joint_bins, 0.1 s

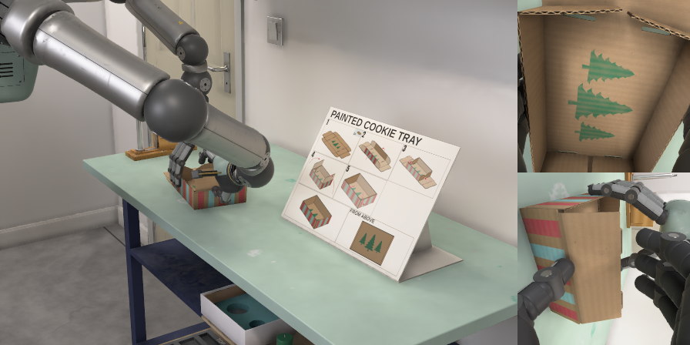R joints 53 54 -86 90 -22 38 40, 505 -95 85, 3 94 -34, 2 34 94, 52, tips 0 -35 145, 23 35 147, 0 35 147, -23 35 146. L joints 94 10 -123 86 -58 5 -14, 532 50 40, 1 -1 -100, 100 0 1, 126, tips 0 81 142, 23 -65 146, 0 -67 146, -23 -69 147. Torso joints 724. Base. Camera -143 -1538 628, 44 84 -32, 88 -47 0

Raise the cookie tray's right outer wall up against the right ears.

124 130 130 134 132 121 131 108 128 128 128 128 128 128 128 128 128 128 128 128 128 128 128 128 128 128 128 230 128 128 128 128 129 128 128 128 128 128 128 128 128 128 128 128
